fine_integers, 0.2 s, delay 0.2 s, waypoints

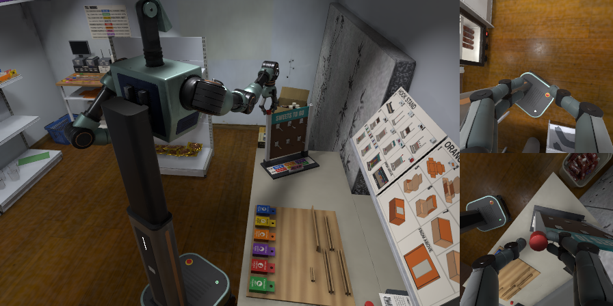R 665 -112 1181, 0 -1 -100, 96 -27 0, 32, tips 0 -25 145, 12 24 147, -12 24 147. L 53 294 971, -34 14 -93, 82 52 -22, 39, tips 0 29 146, 12 -28 146, -12 -28 147. Base. Camera -612 -881 1878, 65 53 -55, 62 -78 -3
66450,-11210,118094,24960,18989,-28,3162,0,-2486,14536,1151,2390,14652,-1152,2381,14658,5282,29355,97092,-13740,-24053,650,3949,0,2869,14567,1152,-2759,14623,-1152,-2821,14682,0,0,0

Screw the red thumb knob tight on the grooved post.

66386,-11278,118106,17234,26284,-106,3081,0,-2406,14532,1151,2321,14677,-1152,2444,14651,5302,29300,97111,-13760,-24102,492,3888,0,2867,14572,1151,-2805,14618,-1152,-2813,14688,15,10,1
